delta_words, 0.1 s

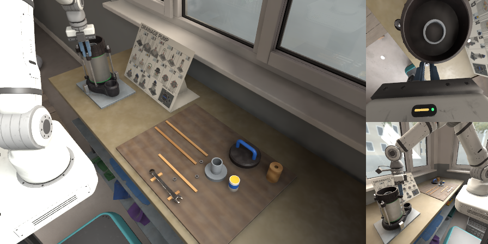R -436 570 1068, 0 100 1, 97 0 24, 13. Base. Camera 809, 0 68 73, 100 1 0

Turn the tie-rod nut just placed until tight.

R left 2 cw 28 close 4 B500500500
